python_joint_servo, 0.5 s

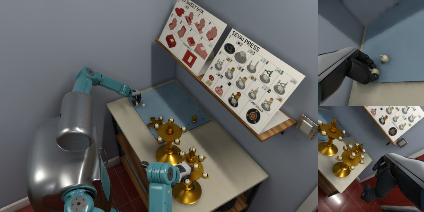R joints 89 52 -43 123 83 -99 38, 428 -203 418, 0 0 -100, 90 44 0, 31, tips 16 15 107, 16 78 107, 6 43 74. L joints 72 84 -110 78 44 -25 82, 387 663 28, 0 0 -100, -71 -70 0, 14, tips 16 -32 124, 24 -62 125, 6 -61 126. Torso joints 326. Base. Camera 239 -687 1347, 16 69 -71, 97 -23 -1
right.servo_j([1.549, 0.911, -0.749, 2.148, 1.452, -1.734, 0.669])
right.gripper.move(0.031)
right.move_thumb(0.016, 0.015, 0.107)
right.move_index(0.016, 0.078, 0.107)
right.move_middle(0.006, 0.043, 0.074)
left.servo_j([1.252, 1.475, -1.916, 1.357, 0.762, -0.431, 1.425])
left.gripper.move(0.014)
left.move_thumb(0.016, -0.032, 0.124)
left.move_index(0.024, -0.062, 0.125)
left.move_middle(0.006, -0.061, 0.126)
torso.move(0.326)
base.move(0.000, 0.000, 0.000)

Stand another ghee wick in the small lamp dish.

right.gripper.move(0.030)
left.servo_j([1.309, 1.566, -1.828, 1.639, 0.718, -0.578, 1.319])
left.gripper.move(0.000)
left.move_thumb(0.016, -0.039, 0.123)
left.move_index(0.023, -0.059, 0.125)
left.move_middle(0.006, -0.057, 0.124)
